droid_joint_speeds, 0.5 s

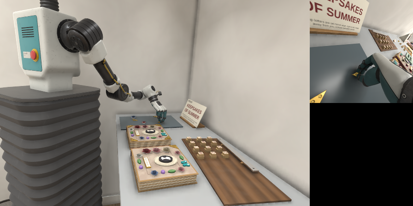R joints 37 -5 46 -40 -94 107, 531 -285 25, 0 0 -100, -21 -98 0, 2, tips 15 38 123, 24 53 125, 6 56 126, -10 41 60, -21 40 54. Torso joints 462. Base. Camera -454 -734 398, 87 44 -23, 46 -88 5

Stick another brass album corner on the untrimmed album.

[-0.02, -0.01, 0.21, -0.02, -0.15, -0.12, 1.00, -0.001, -0.005, 0.002, 0.000, 0.000, 0.000, 0.000, 0.002, 0.000, -0.002, 0.003, -0.006, -0.001, 0.002, -0.005, 0.000, 0.000, 0.000, 0.000]
